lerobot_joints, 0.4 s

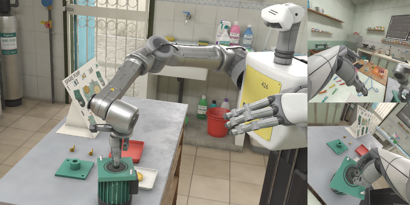R joints 103 13 -106 51 -75 105 -27, 629 9 177, 0 0 -100, -21 -98 0, 32, tips 15 26 134, 26 74 136, 7 75 135, -11 44 71. L joints 13 63 56 122 -96 90 -124, 434 415 489, 53 -58 -62, -84 -43 -32, 104, tips 9 10 133, 25 -112 135, 7 -113 135, -11 -113 131. Torso joints 734. Base. Camera 856 1054 818, -29 -88 -38, -96 29 6
{"right_j1.pos": 103.5, "right_j2.pos": 12.8, "right_j3.pos": -105.7, "right_j4.pos": 51.4, "right_j5.pos": -74.8, "right_j6.pos": 105.2, "right_j7.pos": -26.5, "right_grip.pos": 31, "right_thumb_x.pos": 14.6, "right_thumb_y.pos": 26.3, "right_thumb_z.pos": 134.0, "right_index_x.pos": 25.6, "right_index_y.pos": 73.8, "right_index_z.pos": 135.6, "right_middle_x.pos": 7.0, "right_middle_y.pos": 74.8, "right_middle_z.pos": 135.3, "right_ring_x.pos": -11.0, "right_ring_y.pos": 43.5, "right_ring_z.pos": 71.0, "left_j1.pos": 12.9, "left_j2.pos": 63.4, "left_j3.pos": 56.2, "left_j4.pos": 122.4, "left_j5.pos": -96.3, "left_j6.pos": 90.1, "left_j7.pos": -124.4, "left_grip.pos": 100, "left_thumb_x.pos": 8.8, "left_thumb_y.pos": 9.9, "left_thumb_z.pos": 133.1, "left_index_x.pos": 24.9, "left_index_y.pos": -112.5, "left_index_z.pos": 134.8, "left_middle_x.pos": 6.5, "left_middle_y.pos": -112.5, "left_middle_z.pos": 135.3, "left_ring_x.pos": -11.4, "left_ring_y.pos": -113.2, "left_ring_z.pos": 131.3, "t1.pos": 734.3, "forward.pos": 0.0, "left.pos": 0.0, "turn_left.pos": 0.0}

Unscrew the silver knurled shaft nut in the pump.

{"right_j1.pos": 96.7, "right_j2.pos": 9.2, "right_j3.pos": -102.6, "right_j4.pos": 32.0, "right_j5.pos": -61.8, "right_j6.pos": 114.7, "right_j7.pos": -0.6, "right_grip.pos": 26, "right_thumb_x.pos": 14.5, "right_thumb_y.pos": 26.5, "right_thumb_z.pos": 134.1, "right_index_x.pos": 26.0, "right_index_y.pos": 73.5, "right_index_z.pos": 135.3, "right_middle_x.pos": 7.0, "right_middle_y.pos": 73.9, "right_middle_z.pos": 135.3, "right_ring_x.pos": -11.0, "right_ring_y.pos": 43.5, "right_ring_z.pos": 71.2, "left_j1.pos": 13.0, "left_j2.pos": 63.5, "left_j3.pos": 56.2, "left_j4.pos": 122.5, "left_j5.pos": -96.3, "left_j6.pos": 90.1, "left_j7.pos": -124.3, "left_grip.pos": 100, "left_thumb_x.pos": 8.8, "left_thumb_y.pos": 9.9, "left_thumb_z.pos": 133.1, "left_index_x.pos": 24.9, "left_index_y.pos": -112.5, "left_index_z.pos": 134.8, "left_middle_x.pos": 6.5, "left_middle_y.pos": -112.5, "left_middle_z.pos": 135.3, "left_ring_x.pos": -11.4, "left_ring_y.pos": -113.2, "left_ring_z.pos": 131.3, "t1.pos": 734.2, "forward.pos": 0.0, "left.pos": -0.1, "turn_left.pos": 0.0}
